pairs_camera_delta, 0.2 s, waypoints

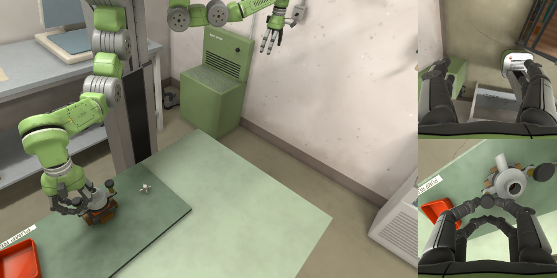R -362 181 693, -8 75 65, 93 -18 33, 20, tips 19 -18 147, 18 18 147, -18 6 142, -18 -6 143. L 308 -461 1266, -8 75 65, -52 53 -67, 126, tips 18 74 147, 18 -74 147, -18 -74 147, -18 74 147. Base. Camera 745, 8 -75 -65

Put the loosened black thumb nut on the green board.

R: position x=+1 y=-8 z=-9 rotation rx=+0.0 ry=+0.1 rz=+0.1 grip=-15 thumb thumb_x=+0 thumb_y=+16 thumb_z=-7 index index_x=+0 index_y=-20 index_z=-9 middle middle_x=+0 middle_y=-8 middle_z=-4 ring ring_x=+0 ring_y=+9 ring_z=-4 | L: position x=+0 y=+0 z=+0 rotation rx=-0.1 ry=+0.0 rz=+0.0 | base forward=+0 left=+0 turn_left=+0.0
